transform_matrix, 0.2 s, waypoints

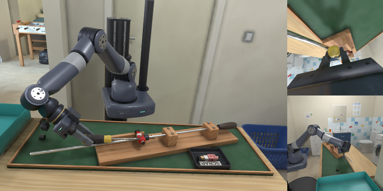R 566 -234 869, 20 72 -66, -97 22 -5, 32. Base. Camera 1200 -274 1332, -86 30 -42, 29 95 8
matrix: -0.110 -0.974 0.198 0.566 -0.652 0.221 0.725 -0.234 -0.750 -0.049 -0.660 0.869; gripper: 0.032
base: 0.000 0.000 0.000

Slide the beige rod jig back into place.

matrix: -0.114 -0.974 0.195 0.566 -0.655 0.222 0.723 -0.233 -0.747 -0.045 -0.663 0.875; gripper: 0.028
